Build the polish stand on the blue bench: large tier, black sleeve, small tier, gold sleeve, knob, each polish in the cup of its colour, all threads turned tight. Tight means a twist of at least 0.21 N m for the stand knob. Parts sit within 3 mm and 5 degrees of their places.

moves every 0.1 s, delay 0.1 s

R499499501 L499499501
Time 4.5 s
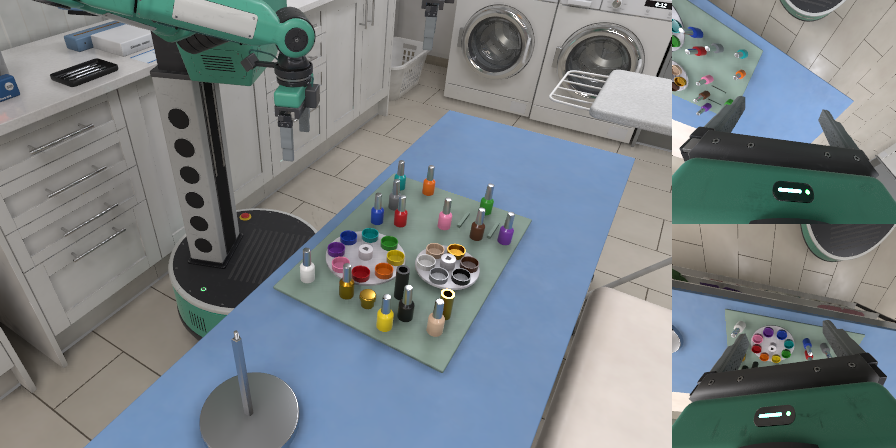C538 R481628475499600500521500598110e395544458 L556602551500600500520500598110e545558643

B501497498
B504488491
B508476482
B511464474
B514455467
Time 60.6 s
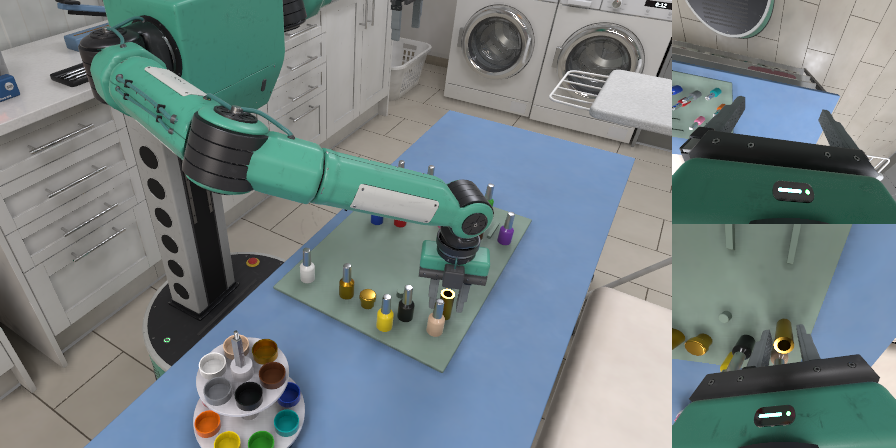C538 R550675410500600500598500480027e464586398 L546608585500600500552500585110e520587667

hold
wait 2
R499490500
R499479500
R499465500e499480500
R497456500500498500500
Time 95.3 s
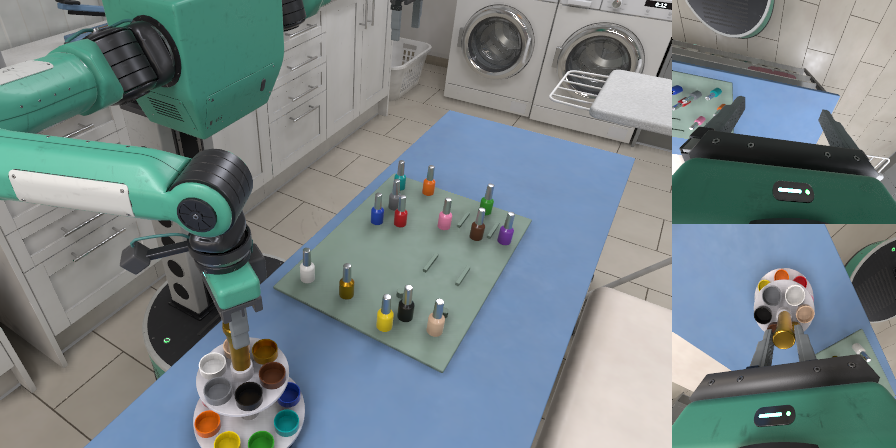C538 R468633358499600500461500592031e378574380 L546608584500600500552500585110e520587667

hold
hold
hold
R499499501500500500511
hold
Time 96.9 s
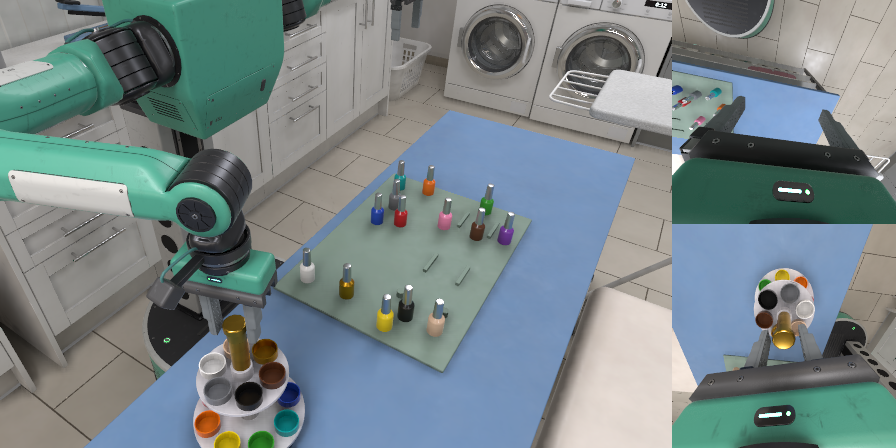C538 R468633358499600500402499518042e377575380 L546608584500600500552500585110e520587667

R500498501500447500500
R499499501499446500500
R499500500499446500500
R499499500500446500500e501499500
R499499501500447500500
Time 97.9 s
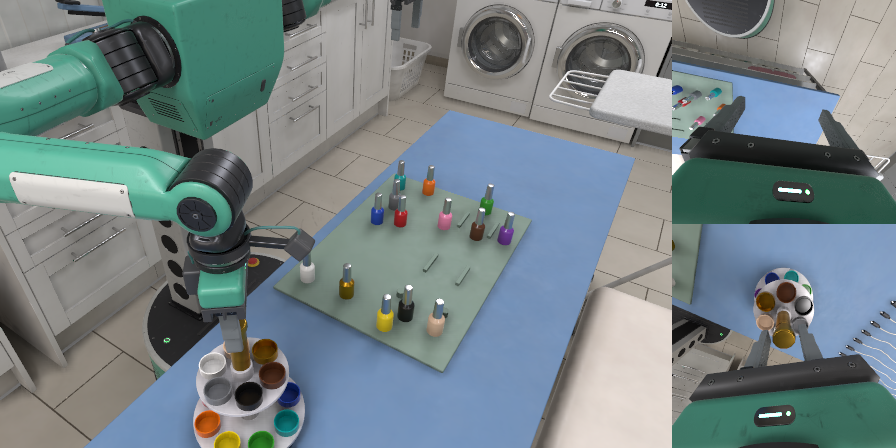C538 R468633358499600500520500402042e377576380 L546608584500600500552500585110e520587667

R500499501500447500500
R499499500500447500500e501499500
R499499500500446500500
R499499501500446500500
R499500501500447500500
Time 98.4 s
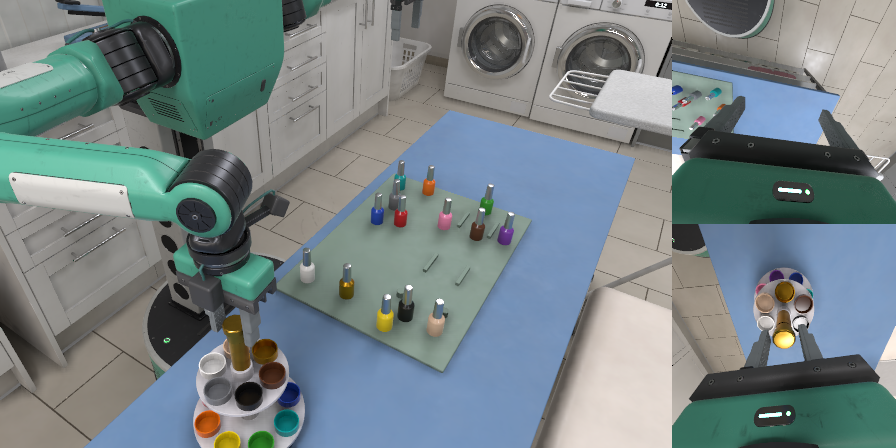C538 R468633358500600500593500462042e377576380 L546608584500600500552500585110e520587667

R499499501500446500500e501498500
R499499501499447500500
R499498501499458500500
R499499500500479500500
hold
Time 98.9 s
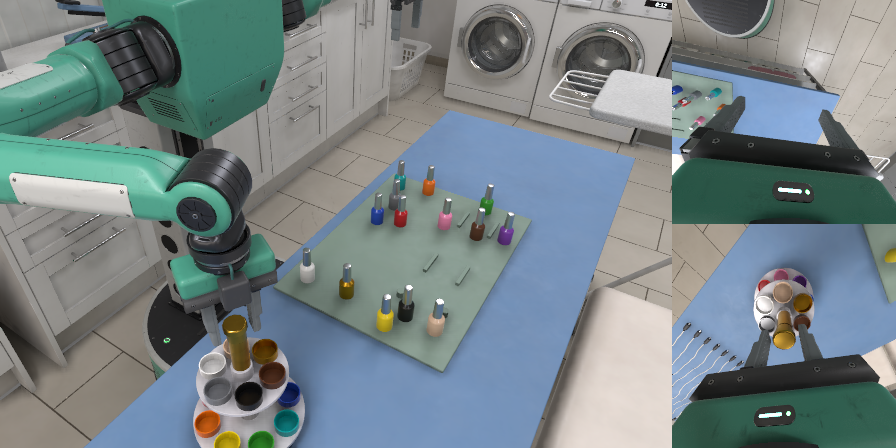C538 R468633359500600500586500550042e377576380 L546608584500600500552500585110e520587667

hold
R499499501500500500460
R499499501500500500460
R499499501500500500460
hold
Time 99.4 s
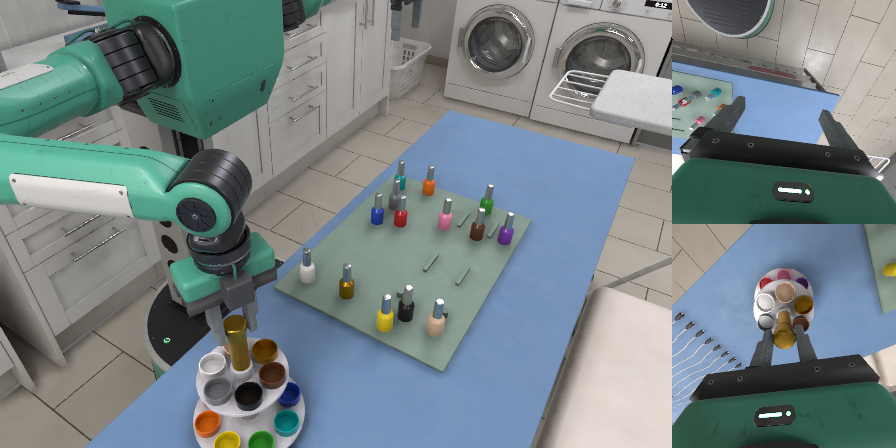C538 R468633358500600500584500555031e377577380 L546608584500600500552500585110e520587667

hold
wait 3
R499499501500522500500
R499499501500544500500
R499499501500553500500e502496500
R499499501500553500500
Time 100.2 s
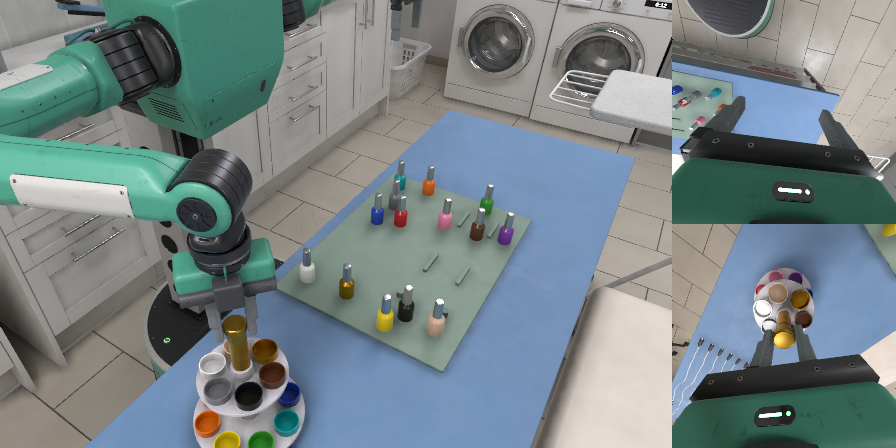C538 R468633358500600500598500518031e377577380 L546608584500600500552500585110e520587667

R499499501500553500500
R499499501500553500500
R499499501500555500500e501498500
R499499501500554500500
R499499501501554500500
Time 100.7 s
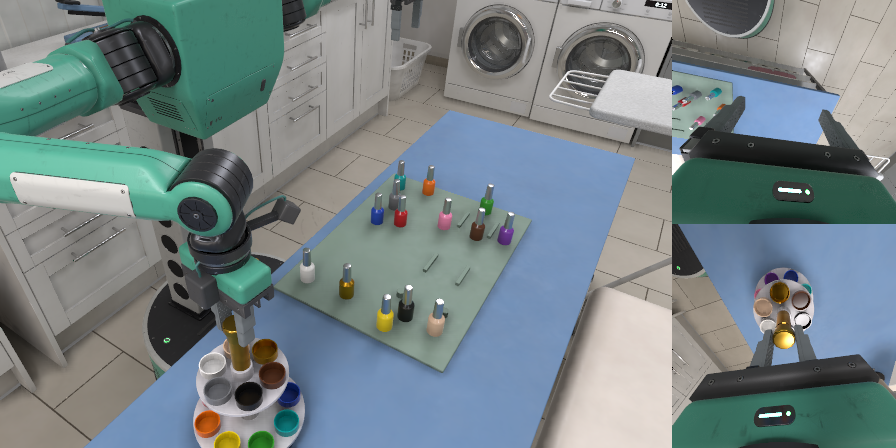C538 R468633358499600500569500428031e378576380 L546608584500600500552500585110e520587667

R499499501501553499500e501498500
R499499501500554499500
R499499501500553500500
R499499501500554500500
R499499501501553500500e502497500
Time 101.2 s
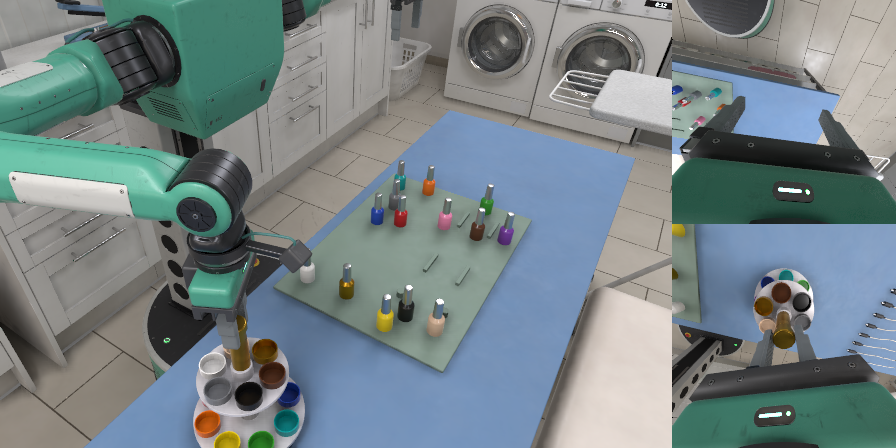C538 R468633358500600500480500402031e377576380 L546608584500600500552500585110e520587667

R499499501501554500500
R499499501500553500500
R499499501500553500500
R499499501500554499500e501498500
R499499501500554499500
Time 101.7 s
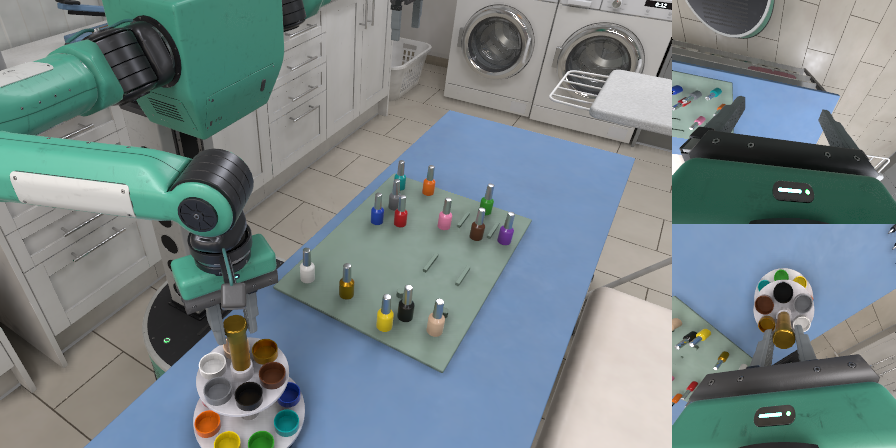C538 R468633358499600500408499462031e378575380 L546608584500600500552500585110e520587667

R499499501501554499500
R499499501501554499500e502497500
R499499501500554499500
R499499501500553500500
R499499501500553500500
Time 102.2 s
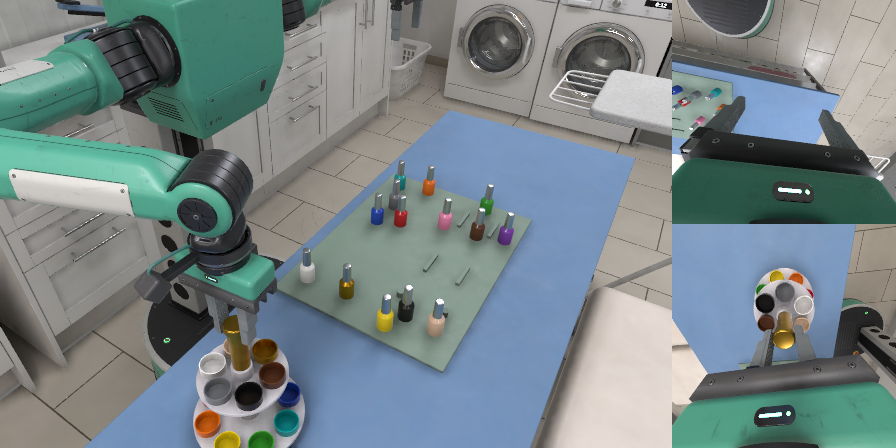C538 R468633358499600500417499556031e378574380 L546608584500600500552500585110e520587667

R499499501500554500500e502497500
R499499501500550500500
R499499501500532500500
R499499501500513500500
hold
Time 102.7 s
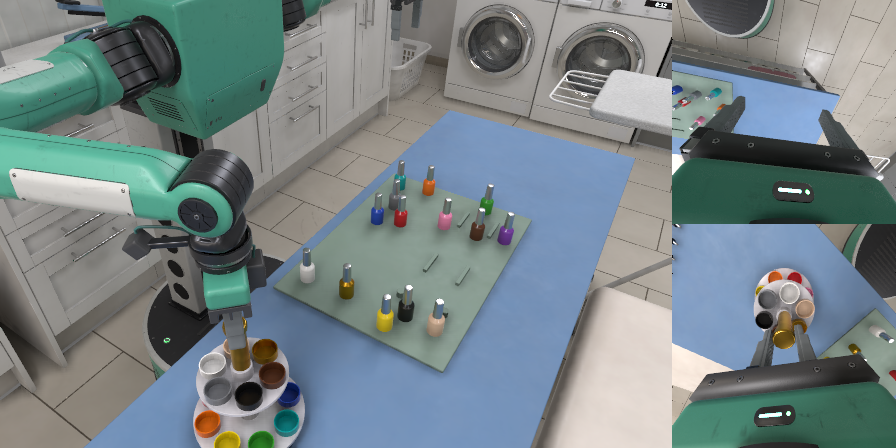C538 R468633358499600500479500598031e378574380 L546608584500600500552500585110e520587667

hold
R499499501500500499511
hold
R499498500500500500500
hold
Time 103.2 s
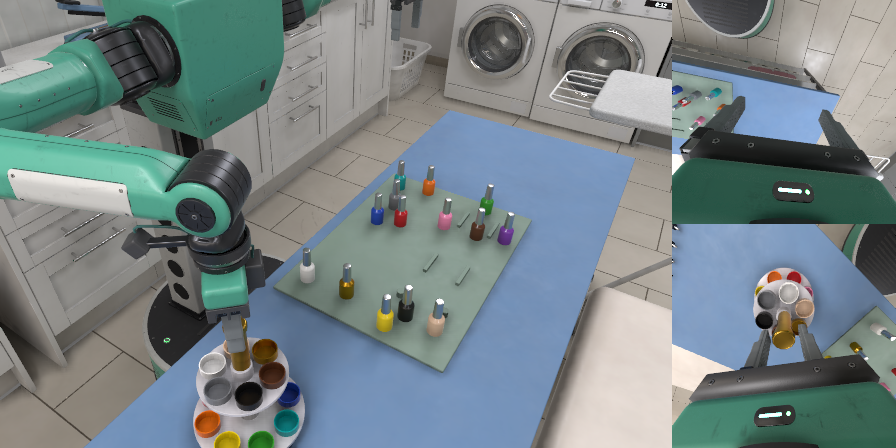C538 R468633359500600500480500598042e377574380 L546608584500600500552500585110e520587667

R500499501500496500500
R499500501500478500500
R499499501500458500500
R499499500500448500500e501499500
R499499500499446500500
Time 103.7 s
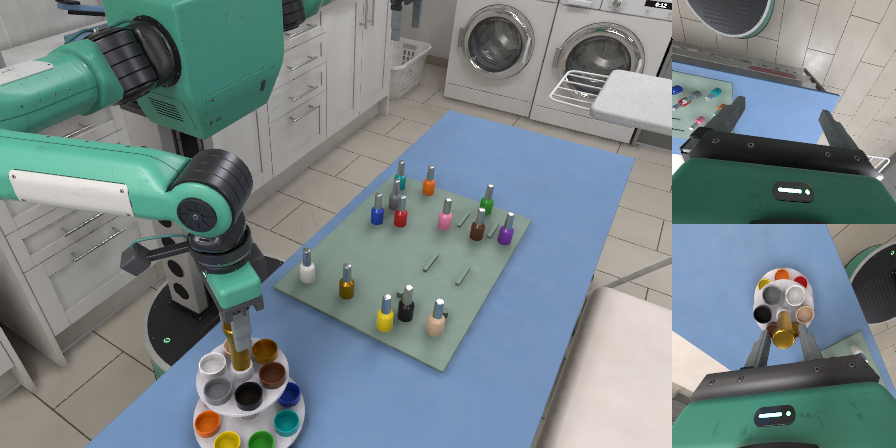C538 R468633359500600501443499582042e378574380 L546608584500600500552500585110e520587667

R499499501499446500500
R499499501500446500500
R499499501500446500500e501498500
R499499500500446500500
R500499501499446500500
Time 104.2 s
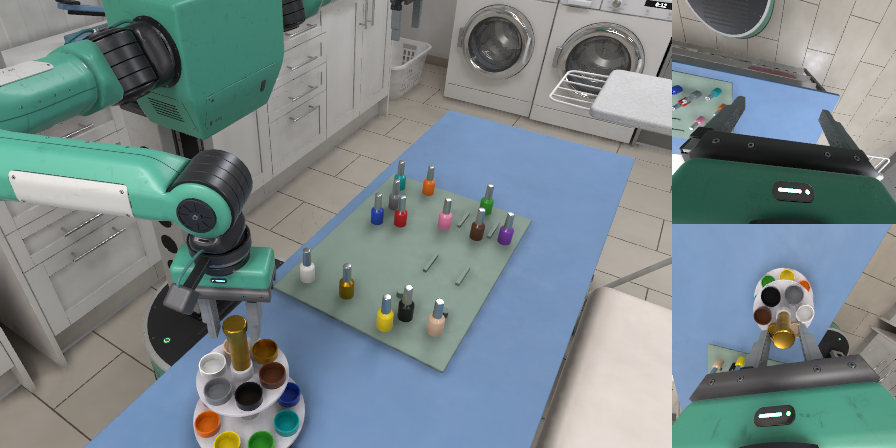C538 R468633358500600500400500497042e378575380 L546608584500600500552500585110e520587667

R499500501500447500500
R499499501500446500500e501499500
R499499500500446500500
R500498501500446500500
R499499501500446500500
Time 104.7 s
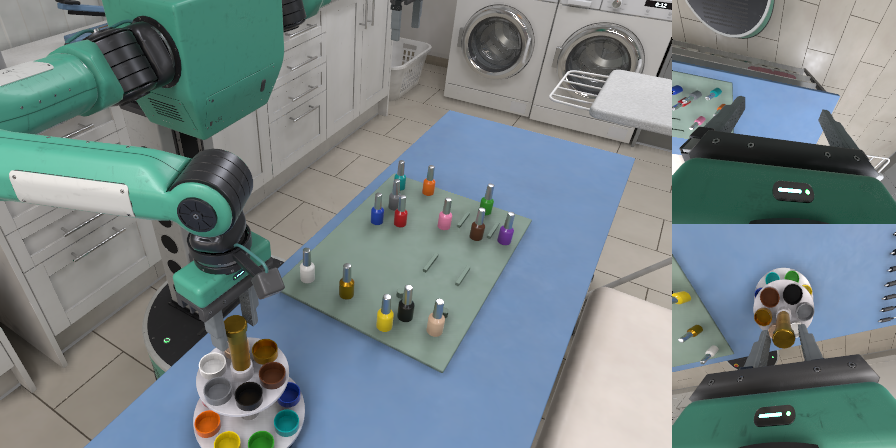C538 R468633358499600500447500415042e378575380 L546608584500600500552500585110e521587667

R499499500500445499500e500499500
R499499500500446499500
R499499501499446500500
R499500501499445500500
R500499501500446500500
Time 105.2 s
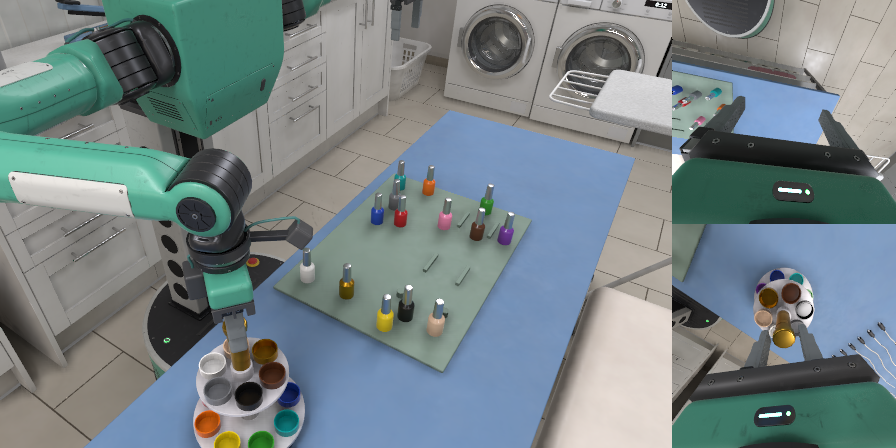C538 R468633358500600500541500409042e377576380 L546608584500600500552500585110e520587667

R499499500500446500500e502497500
R499499501500446500500
R499499501500446500500
R499499501500446500500
R499499500499446500500
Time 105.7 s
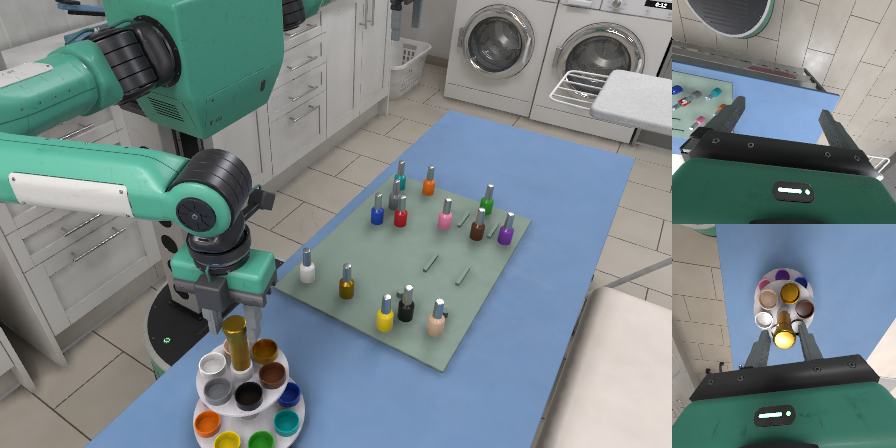C538 R468633359500600500599500484042e377576380 L546608584500600500552500585110e520587667

R499499500499446500500e501498500
R499500501500445501500
R500499501500445500500
R500499501500449500500
R499499501500468500500
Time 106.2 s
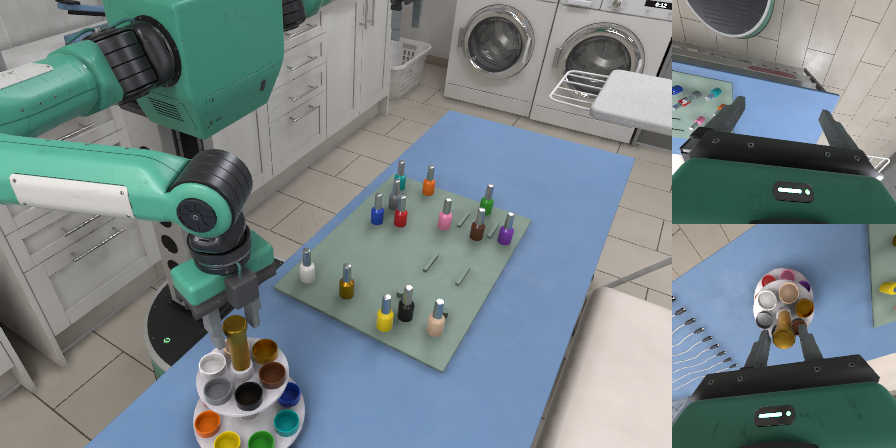C538 R468633358500600500568500573042e377576380 L546608584500600500552500585110e520587667

hold
hold
R499499500499500500460
R499499500499500500460
R499499501500500500460
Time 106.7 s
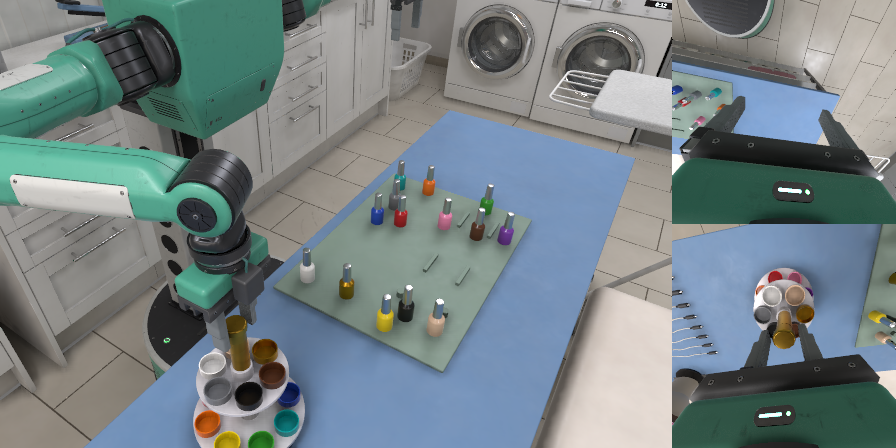C538 R468633358500600500552500585042e377577379 L546608584500600500552500585110e520587667

hold
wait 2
R499499500500500500490
R499499500500500500490
R499499500500500500490
hold
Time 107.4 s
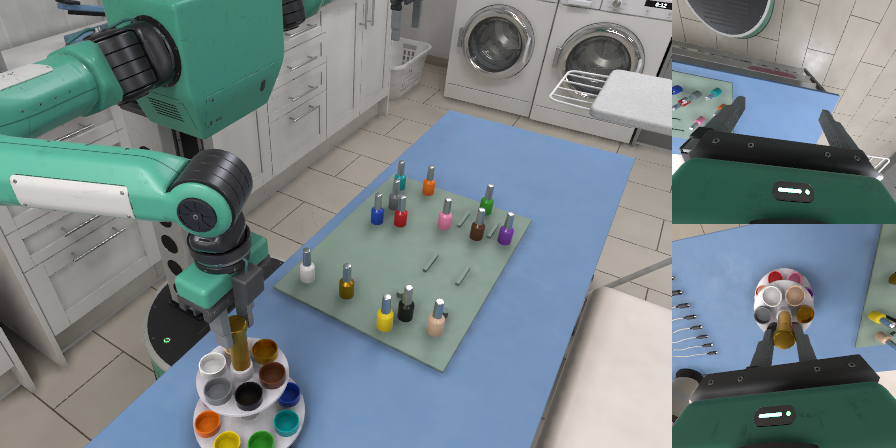C538 R468633359499600500552500585031e377577379 L546608585500600500552500585110e520587667

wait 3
R499499500500524500500e502496500
R499499500500547500500
R499499500500557500500
R499499500500557500500
R499499500500558500500e502497500
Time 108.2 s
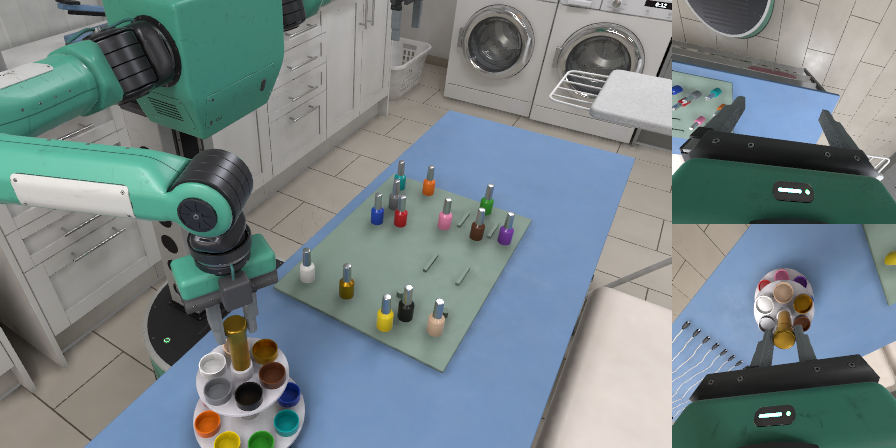C538 R468633359499600500593501537031e378576380 L546608585500600500552500585110e520587667

R499499500500558499500
R499499500500558499500
R499499500500558499500
R499499500500558499500e501498500
R499499500500557500500
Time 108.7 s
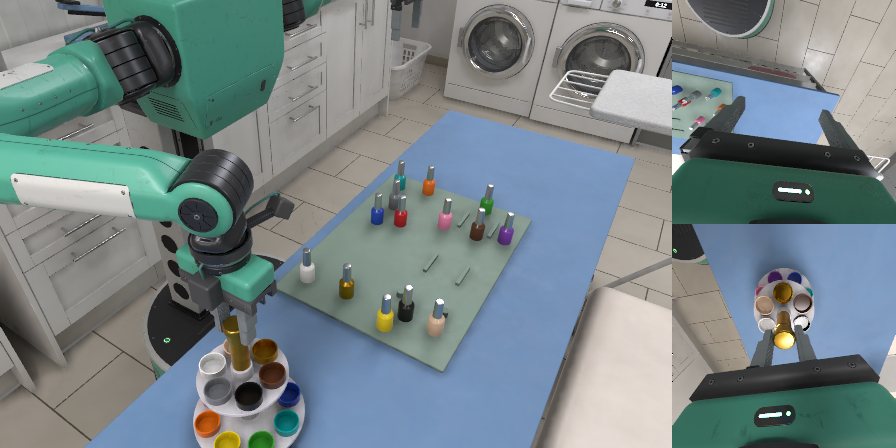C538 R468633359499600500579501439031e378576380 L546608584500600500552500585110e520587667

R499499500500558500500
R498499500500557500500e502497500
R498499500500557500500
R498499501500557500500
R498499501500558500500
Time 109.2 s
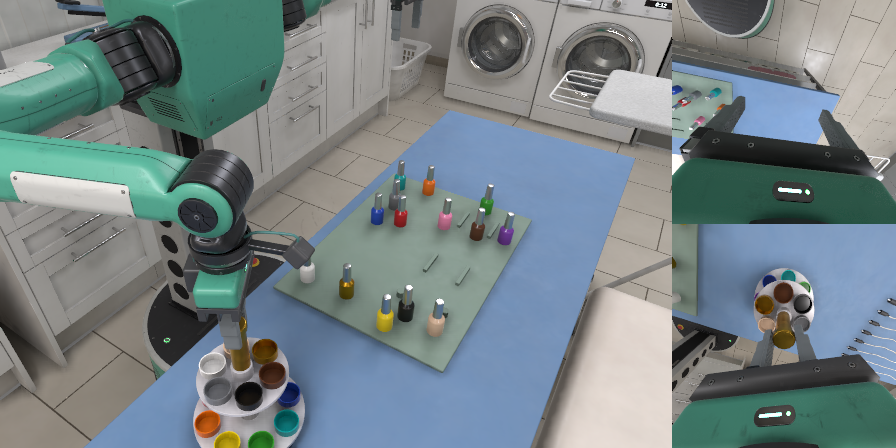C538 R468633358499600500486500401031e378575380 L546608585500600500552500585110e520587667

R498499501500557500500e501497500
R498499501500558500500
R499499501500557500500
R499499501500557500500
R499499501500557499500e502498500
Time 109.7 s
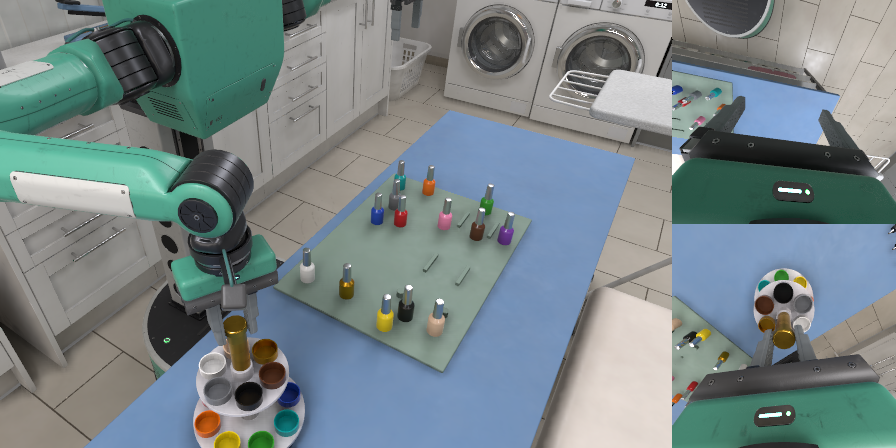C538 R468633358499600500407499462031e378575380 L546608584500600500552500585110e520587667

R499499501500557499500
R499499501500557499500
R499499501501558499500e501497500
R499499501501553499500
R499499501500534500500
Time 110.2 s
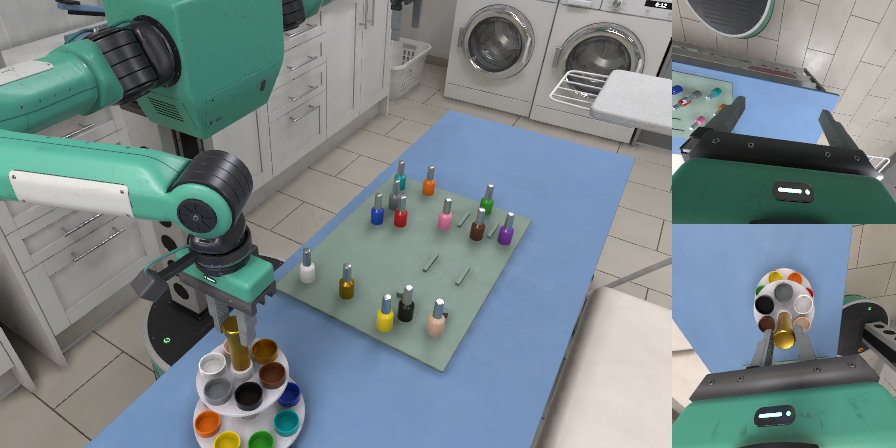C538 R468633358500600500420499561031e378574380 L546608584500600500552500585110e520587667

R499499501500513500500
hold
hold
R499499501500501500513
hold
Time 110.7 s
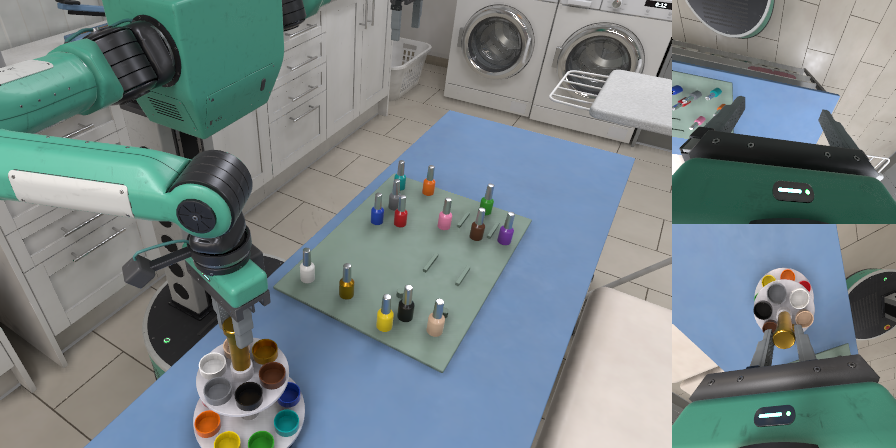C538 R468633358500600500434500575031e378574380 L546608584500600500552500585110e520587667

hold
hold
R499495500
R499486500
R503477504501499499486
R509470509502497497500
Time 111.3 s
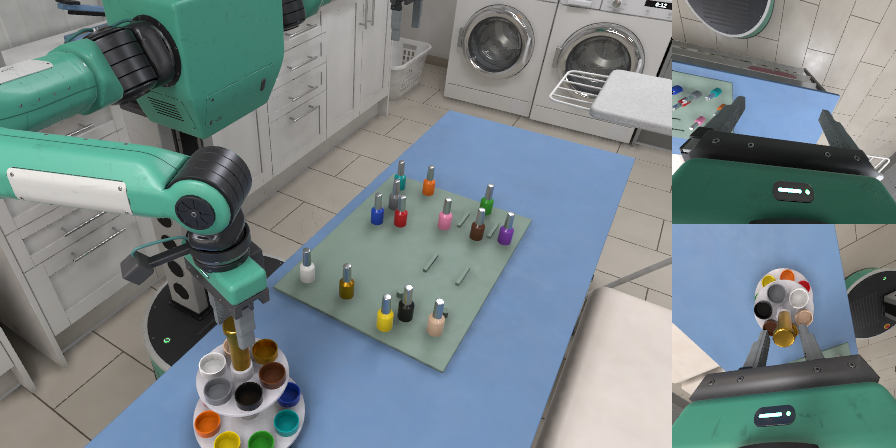C538 R468631358500600500434499575044e377574380 L546608584500600500552500585110e520587667

R519479517504494495500
R530499526506492494500e518491498
R538517532507492494500
R540524532506493494500
R539526533506493494500
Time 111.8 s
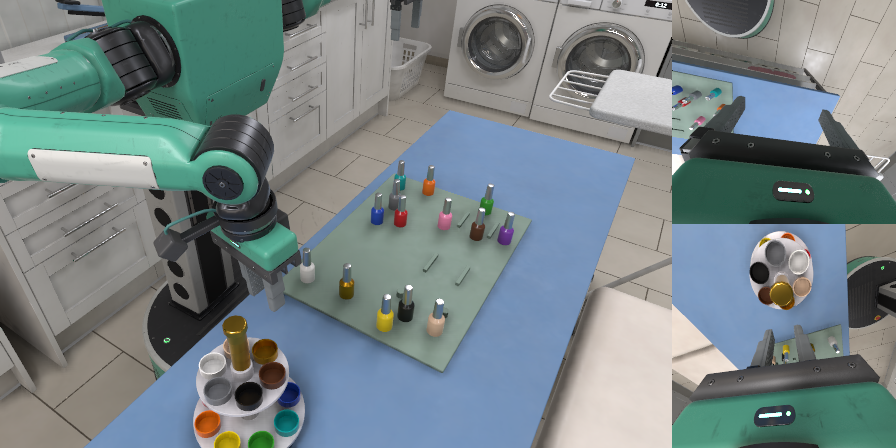C538 R480626368507599509427499568030e384570379 L546608584500600500552500585110e520587667

R537526533507493494500
R537525533507493494500
R538525532507492494500
R538526533507492495500e537507499
R538527533507493495500e539509500
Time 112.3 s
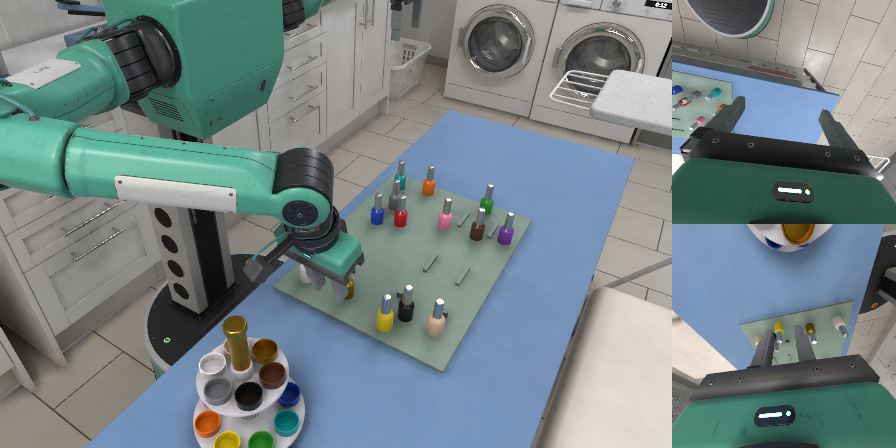C538 R501640385515596522418499558030e400573377 L546608584500600500552500585110e520587667

R536525532507494495500e539509502
R535524531507493495500e537513503
R529520525505494496500
R520513518504496497500
R511508511
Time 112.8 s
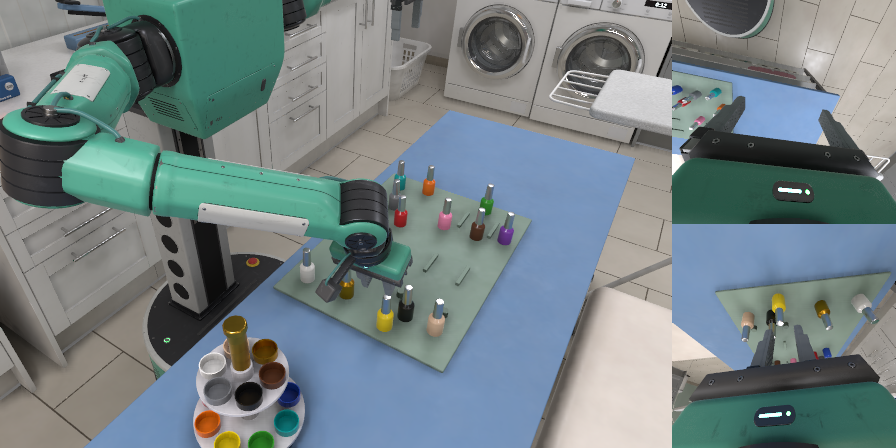C538 R519653401518592535412499547030e419578378 L546608585500600500552500585110e520587667

hold
hold
R499499500
hold
R499504500
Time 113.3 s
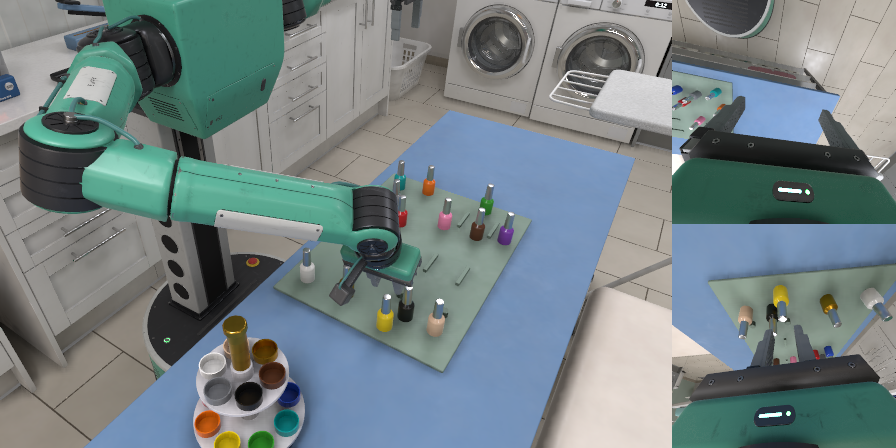C538 R522655403519591537411499546030e422580378 L546608585500600500552500585110e520587667

R499511500
R499520500
R499527500
R499528500
R499523500
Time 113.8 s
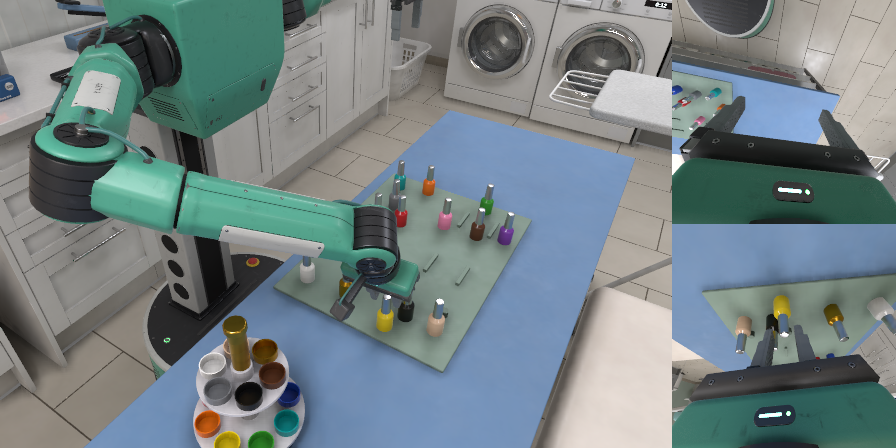C538 R522665403518591537411499546030e424583379 L546608585500600500552500585110e520587667

R499514500
R499505500
hold
hold
R499499500501500500470
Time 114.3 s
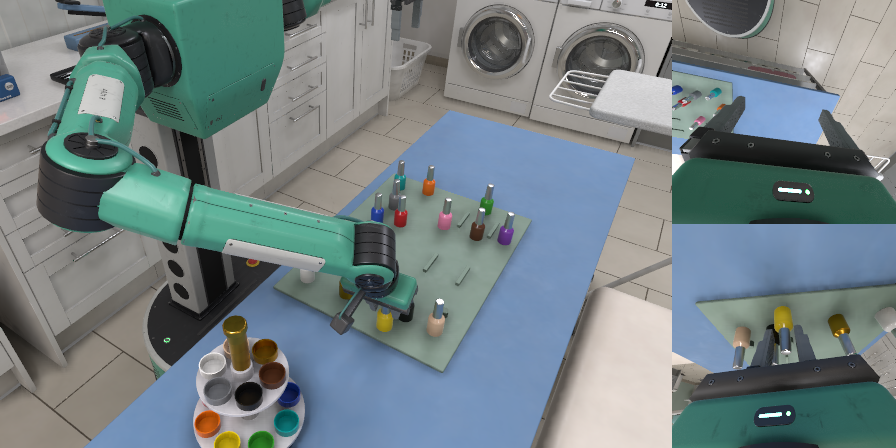C538 R522670403519591537411499546030e425586379 L546608585500600500552500585110e520587667

hold
hold
hold
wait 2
R499490500
R497480497
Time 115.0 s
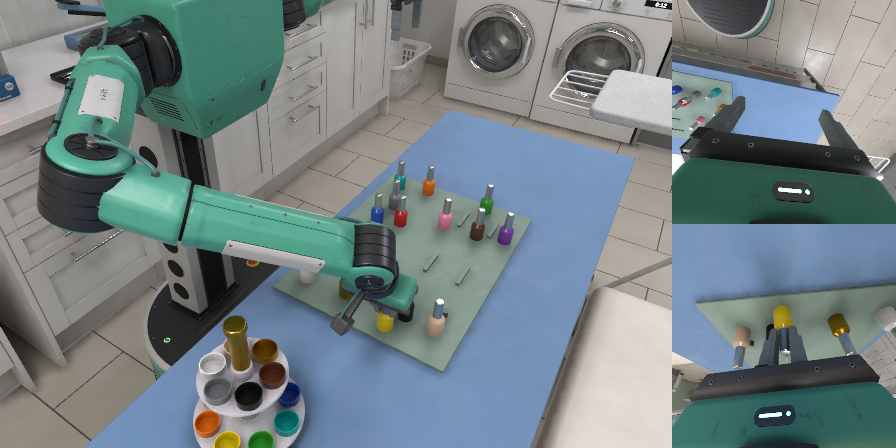C538 R522670403518591538411499546016e425587379 L546608585500600500552500585110e520587667

R491477484500499499500
R483481468
R478485456501499499500
R476488450
R475491448501498500500e485500498
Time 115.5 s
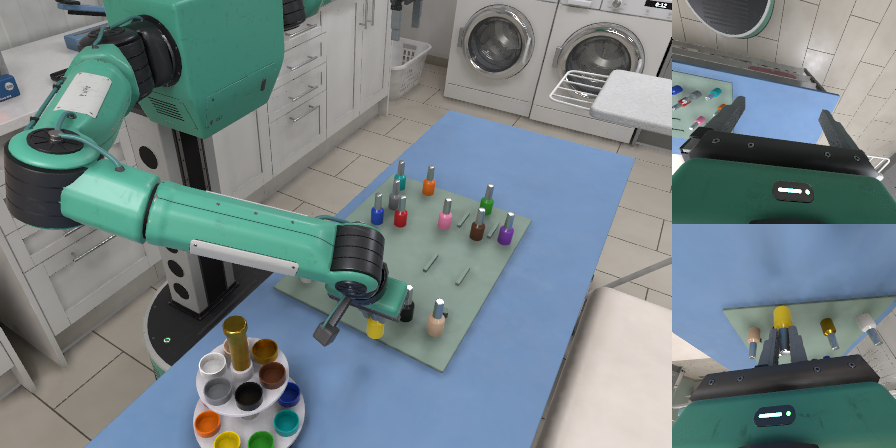C538 R516660389519590539411500545016e417584377 L546608585500600500552500585110e520587667

R475491449e488498499
R475490451501499500500
R474490449501499500500
R475491450
R474491451500499499500
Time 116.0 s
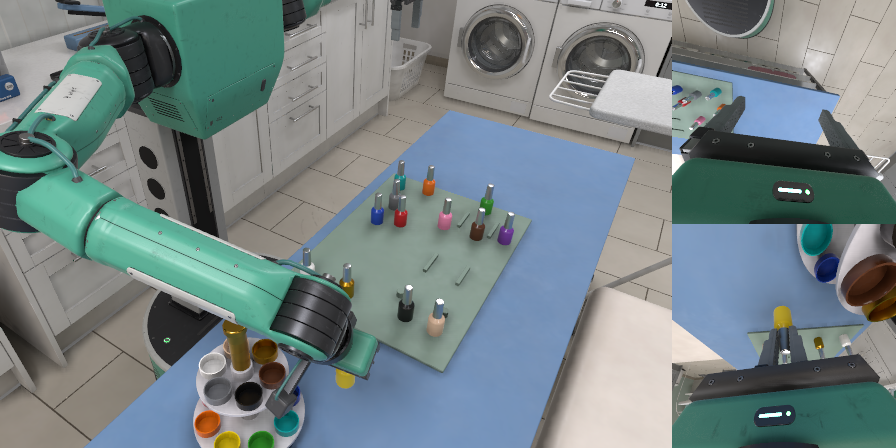C538 R503656362518589541409499542016e410585376 L546608585500600500552500585110e520587667

R470490453500498499500
R465490457
R459491462501499500500
R454492469501499500500
R449493474501499500500
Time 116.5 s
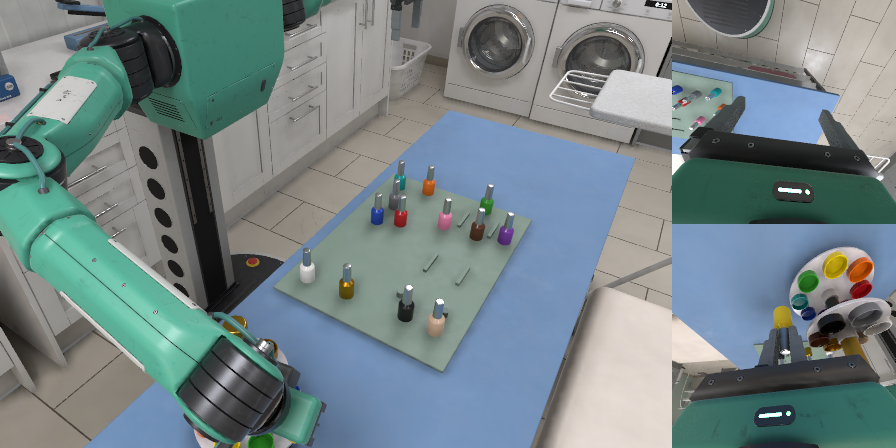C538 R485651339518588543408499540016e406586376 L546608584500600500552500585110e520587667

R447494481500498500500e474497500
R448499490501498500500e470498501
R455505499501498499500e468502502
R474509508e476504502
R492510513501499500500e488503502
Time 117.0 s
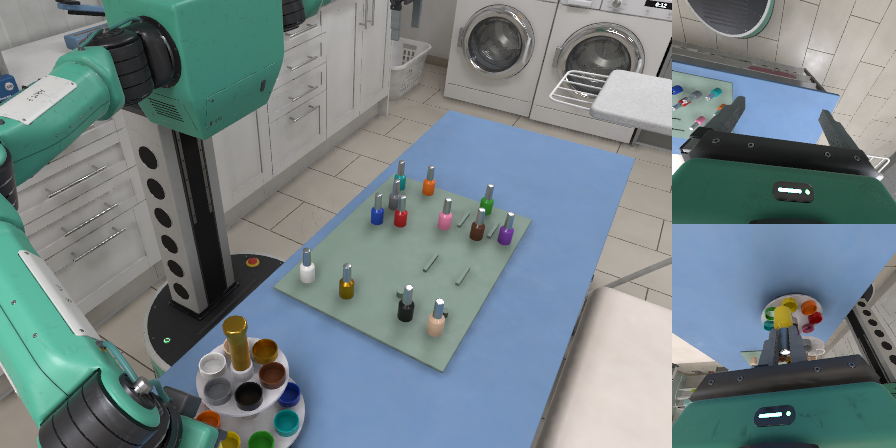C538 R459652332518588545407500538016e390586377 L546608584500600500552500585110e520587667

R501506511e497502501
R501502505
hold
hold
R500503505502500499500
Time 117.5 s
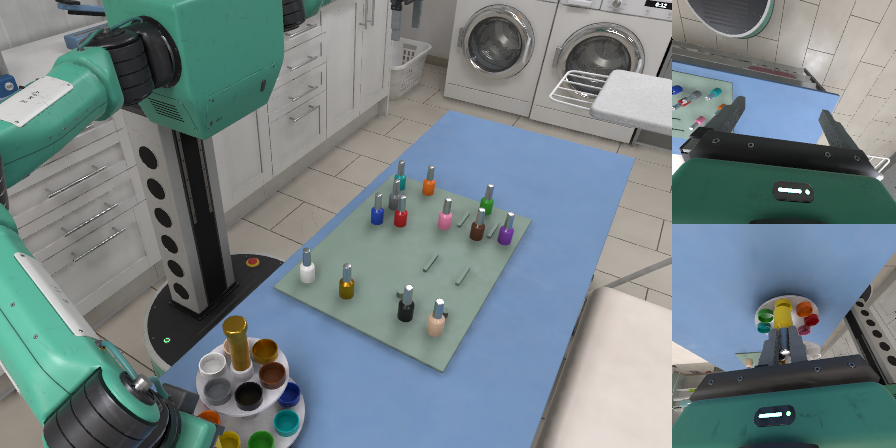C538 R459654336517587545407499537016e387587377 L546608584500600500552500585110e521587667

R502508509505500498500
R505514513508500497500
R506517515508500496500
R504517513
R501513509499500500500
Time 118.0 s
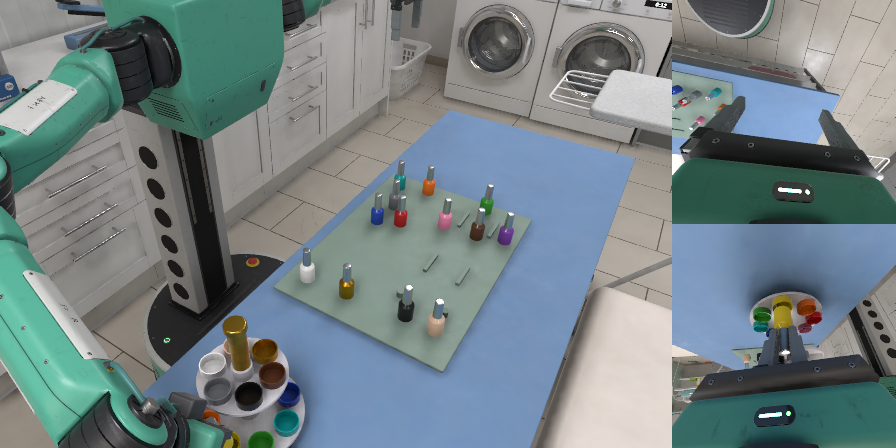C538 R461661341521581554407500537016e388590377 L546608584500600500552500585110e520587667

R500509506495501502500
R501505504492501503500
R501503504491500504500
R501502504491500503500
R501503503493500502500
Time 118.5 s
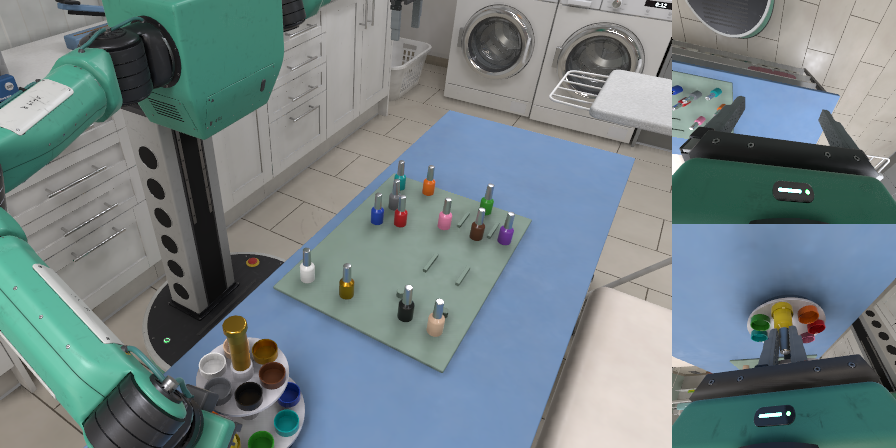C538 R462665343517588545407499537016e385590377 L546608584500600500552500585110e520587667

R500503502495500502500
hold
hold
hold
R499500501500500500511
